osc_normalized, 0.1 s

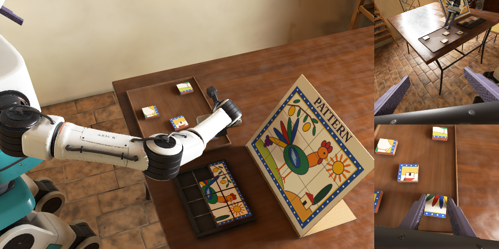R 601 -280 31, 25 50 -83, 89 -45 0, 49. L 274 363 237, 52 -66 -55, -79 -61 -2, 128. Camera -107 -948 1066, 47 51 -72, 74 -67 0

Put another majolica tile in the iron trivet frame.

[-0.002, -0.002, 0.034, 0.001, -0.001, -0.021, 0.38, 0.000, 0.000, 0.000, 0.000, 0.000, 0.000, -1.00]
